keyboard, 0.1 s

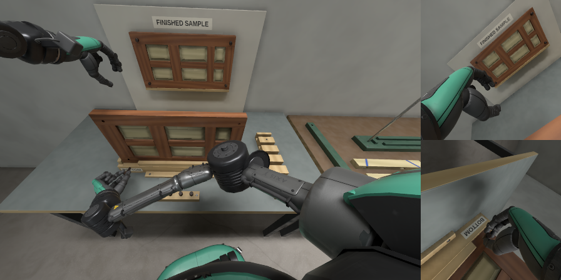R -311 486 273, 12 30 95, -93 36 1, 7, tips 15 33 124, 24 56 125, 6 55 126, -10 42 58, -21 41 53. L -291 180 436, 7 90 43, -15 43 -89, 42, tips 15 -18 124, 23 -75 125, 6 -75 125, -10 -40 66, -22 -39 60. Base. Head -18 41. Camera 1325, 2 72 69, 100 -3 0

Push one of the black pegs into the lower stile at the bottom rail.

R> a4 w3 i2 q1 l1 x7 thumb 0 -2 1 middle 0 1 1
